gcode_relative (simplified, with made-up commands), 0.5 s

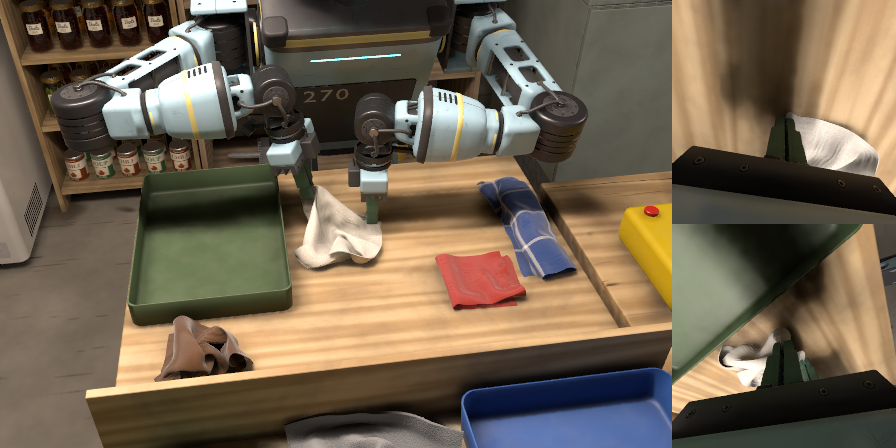R 339 -116 73, 6 24 -97, -91 42 5, 3. L 357 2 14, 0 -1 -100, 99 -14 0, 2. Base. Camera 1396 -199 832, -78 10 -62, 14 99 -1

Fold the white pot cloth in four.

T1 G91 G1 X0.0 Y0.0 Z0.0 A0.0 B0.0 C0.0 S3.4
T2 G91 G1 X2.6 Y0.8 Z20.4 A0.0 B0.0 C0.0 S1.0
